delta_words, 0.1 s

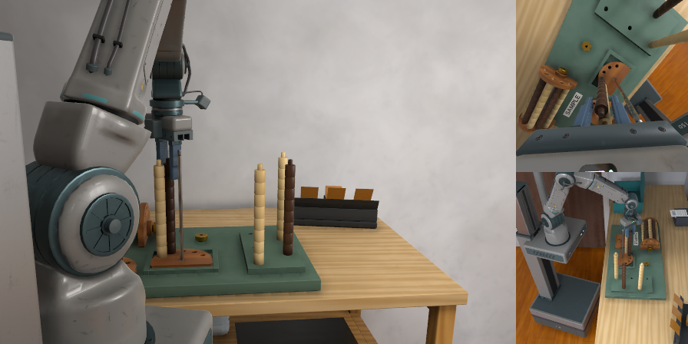R -185 208 945, 0 100 1, 70 1 -71, 33. Base. Camera 431, 0 21 98, 100 -1 0

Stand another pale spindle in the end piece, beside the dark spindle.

R left 1 up 20 near 1 B500500500
